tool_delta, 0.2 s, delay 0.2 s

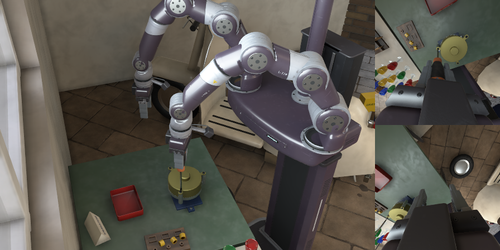R -161 1043 1369, 0 100 0, 12 0 99, 60. L -19 994 1027, 0 100 1, 26 0 96, 30. Base. Camera 1246, 0 63 77, 100 0 0

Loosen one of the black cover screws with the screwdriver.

R500500500 L501501506500500500491 B500500500
